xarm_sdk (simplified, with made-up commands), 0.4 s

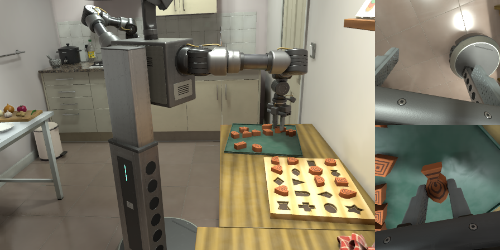R 487 -416 863, 0 0 -100, -20 -98 0, 30. L 371 518 1096, 0 0 -100, 0 -100 0, 110. Base. Camera -939 -1059 1433, 71 62 -34, 65 -76 -5
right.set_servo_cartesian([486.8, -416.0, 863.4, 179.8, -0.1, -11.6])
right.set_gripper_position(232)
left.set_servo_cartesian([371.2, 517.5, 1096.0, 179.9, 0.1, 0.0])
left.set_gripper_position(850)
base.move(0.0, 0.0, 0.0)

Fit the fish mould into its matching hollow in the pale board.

right.set_servo_cartesian([434.2, -500.3, 867.8, 179.9, -0.1, -1.9])
right.set_gripper_position(156)
left.set_servo_cartesian([370.9, 517.0, 1096.5, 180.0, 0.0, 0.0])
base.move(0.1, 0.0, 0.0)
